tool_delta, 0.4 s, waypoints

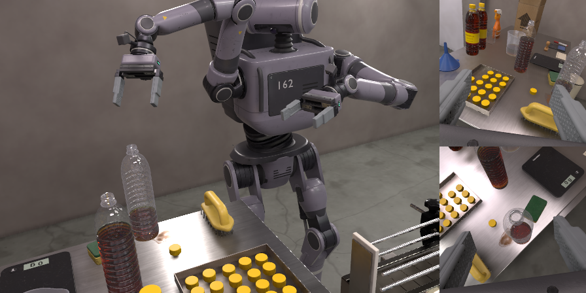R -242 314 1067, -15 78 -61, -97 -1 23, 94. L 187 391 1067, -72 17 -67, -68 1 73, 94. Camera 692, -3 39 92, 100 7 0

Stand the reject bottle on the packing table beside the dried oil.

done
